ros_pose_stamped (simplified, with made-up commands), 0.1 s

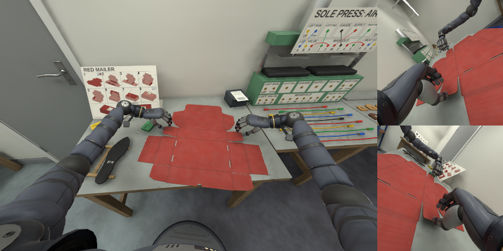R 591 -221 44, 9 46 -89, 16 87 46, 26, tips 15 25 125, 21 65 125, 4 66 125, -12 66 122, -28 68 109. L 596 178 44, 8 -46 -88, -14 87 -47, 27, tips 16 -24 125, 21 -66 125, 4 -65 126, -12 -66 122, -28 -68 109. Base. Head 6 46. Camera 130 8 543, 69 7 -72, 10 -99 0
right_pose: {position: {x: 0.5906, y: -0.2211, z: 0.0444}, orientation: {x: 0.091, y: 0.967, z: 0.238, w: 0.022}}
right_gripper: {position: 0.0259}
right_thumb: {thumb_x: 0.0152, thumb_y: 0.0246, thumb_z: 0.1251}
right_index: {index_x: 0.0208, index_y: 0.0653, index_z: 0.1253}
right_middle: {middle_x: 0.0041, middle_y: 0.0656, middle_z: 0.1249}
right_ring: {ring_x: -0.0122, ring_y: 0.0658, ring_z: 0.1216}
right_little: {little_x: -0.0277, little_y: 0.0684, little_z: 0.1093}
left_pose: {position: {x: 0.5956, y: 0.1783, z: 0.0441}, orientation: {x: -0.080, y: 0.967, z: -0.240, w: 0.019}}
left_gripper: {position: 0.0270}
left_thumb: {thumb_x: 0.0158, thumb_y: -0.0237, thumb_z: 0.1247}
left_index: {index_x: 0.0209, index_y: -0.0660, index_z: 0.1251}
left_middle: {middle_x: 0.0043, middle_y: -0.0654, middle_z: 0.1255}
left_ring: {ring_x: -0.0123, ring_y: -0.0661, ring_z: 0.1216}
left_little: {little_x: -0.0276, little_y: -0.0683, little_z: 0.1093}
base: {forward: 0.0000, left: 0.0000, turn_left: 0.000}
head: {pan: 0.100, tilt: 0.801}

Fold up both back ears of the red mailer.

right_pose: {position: {x: 0.6127, y: -0.2198, z: 0.0463}, orientation: {x: 0.090, y: 0.966, z: 0.241, w: 0.022}}
right_gripper: {position: 0.0107}
right_thumb: {thumb_x: 0.0162, thumb_y: 0.0346, thumb_z: 0.1231}
right_index: {index_x: 0.0208, index_y: 0.0659, index_z: 0.1250}
right_middle: {middle_x: 0.0041, middle_y: 0.0649, middle_z: 0.1250}
right_ring: {ring_x: -0.0122, ring_y: 0.0664, ring_z: 0.1217}
right_little: {little_x: -0.0275, little_y: 0.0684, little_z: 0.1093}
left_pose: {position: {x: 0.6174, y: 0.1734, z: 0.0460}, orientation: {x: -0.079, y: 0.967, z: -0.242, w: 0.019}}
left_gripper: {position: 0.0119}
left_thumb: {thumb_x: 0.0168, thumb_y: -0.0337, thumb_z: 0.1227}
left_index: {index_x: 0.0209, index_y: -0.0661, index_z: 0.1251}
left_middle: {middle_x: 0.0043, middle_y: -0.0653, middle_z: 0.1256}
left_ring: {ring_x: -0.0124, ring_y: -0.0668, ring_z: 0.1216}
left_little: {little_x: -0.0274, little_y: -0.0685, little_z: 0.1092}
base: {forward: 0.0001, left: 0.0000, turn_left: 0.000}
